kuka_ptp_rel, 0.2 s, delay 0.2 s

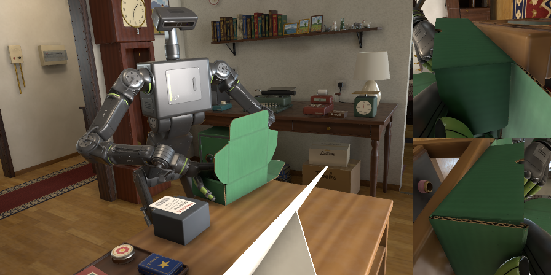R joints 27 45 -43 99 84 -37 -100, 513 -136 26, 72 19 -67, -21 98 5, 22, tips 10 11 124, 20 47 121, 7 48 119, -13 45 116, -25 51 105. L joints 23 37 -55 115 12 -39 -32, 470 62 26, 78 6 -62, -9 100 -2, 0, tips 15 -38 123, 21 -50 125, 4 -50 124, -13 -47 122, -28 -48 109. Torso joints 420. Base. Camera 1386 -717 490, -82 52 -25, 55 83 -7

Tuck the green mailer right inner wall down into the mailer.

R: PTP_REL {A1 -0.60, A2 -0.76, A3 -0.18, A4 -1.53, A5 0.84, A6 0.63, A7 -2.13}
R: GRIP(21.6)
R: SET_middle({middle_x -1.1, middle_y 0.1, middle_z 0.0})
R: SET_ring({ring_x -0.4, ring_y 3.1, ring_z -0.5})
L: PTP_REL {A1 0.08, A2 -0.02, A3 -0.03, A4 -0.05, A5 0.07, A6 -0.01, A7 -0.01}
L: GRIP(0.3)
L: SET_thumb({thumb_x 3.0, thumb_y -4.8, thumb_z -4.9})
L: SET_index({index_x 0.9, index_y -5.7, index_z 3.7})
L: SET_middle({middle_x 0.8, middle_y 3.9, middle_z -2.9})
L: SET_ring({ring_x 1.0, ring_y 3.0, ring_z -2.0})
